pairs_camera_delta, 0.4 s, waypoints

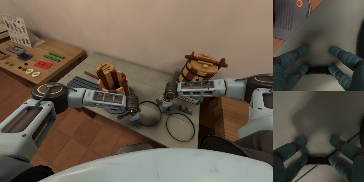R 189 118 669, 1 57 82, 38 76 -53, 36, tips 18 -26 131, 19 26 131, -19 26 131, -19 -27 131. L -23 188 621, -1 57 82, -38 -76 53, 36, tips 19 26 131, 19 -26 131, -19 -26 131, -19 26 131. Base. Head -9 55. Camera 633, 0 -57 -82

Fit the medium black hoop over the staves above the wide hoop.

R: position x=-3 y=-27 z=-41 rotation rx=-0.1 ry=-0.3 rz=+0.0 grip=+1 thumb thumb_x=+0 thumb_y=+0 thumb_z=+0 index index_x=+0 index_y=+0 index_z=+0 middle middle_x=+0 middle_y=+0 middle_z=+1 ring ring_x=+0 ring_y=+2 ring_z=+0 | L: position x=+1 y=-30 z=-40 rotation rx=+0.4 ry=+0.4 rz=-0.2 grip=-1 index index_x=+0 index_y=+0 index_z=+0 middle middle_x=+0 middle_y=+0 middle_z=+1 ring ring_x=+0 ring_y=-1 ring_z=+0 | base forward=+0 left=+0 turn_left=+0.0
